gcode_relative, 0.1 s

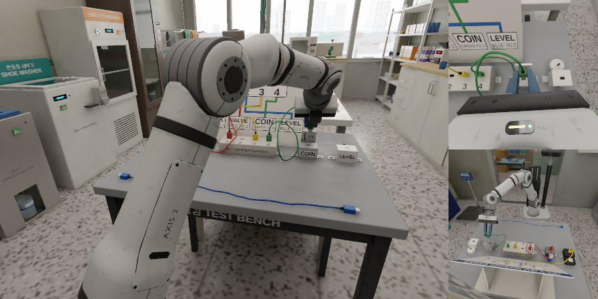R 672 -366 125, 67 -9 -74, -9 -100 5, 17. Camera -117 -192 373, 91 13 -40, 12 -99 -3

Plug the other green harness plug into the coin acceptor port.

G91 G1 X0.4 Y-0.8 Z-6.9 A0.6 B-0.7 C-0.6 S0.0
